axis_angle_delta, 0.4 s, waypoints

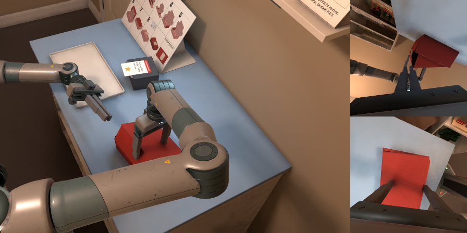R 562 -140 880, -12 0 -99, -99 5 12, 108. L 516 47 898, -5 -100 0, 83 -4 -55, 8. Base. Camera 106 -643 1900, 47 42 -78, 74 -67 8

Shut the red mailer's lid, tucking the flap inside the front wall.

right position: -0.3 0.0 -1.6; rotation: -0.05 -1.00 -0.01 8.2; gripper: 10.2
left position: 0.9 3.5 1.9; rotation: 0.11 0.94 0.32 28.0; gripper: 0.9
base: 0.0 0.0 0.0
